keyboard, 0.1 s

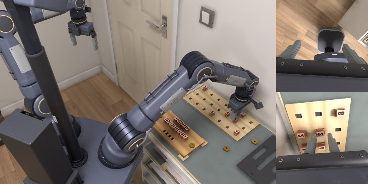R 418 922 790, 0 100 0, -81 0 -59, 29. L -293 652 1040, 0 100 0, 91 0 -41, 110. Base. Camera 984, -4 68 73, 100 5 0

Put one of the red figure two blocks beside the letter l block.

-
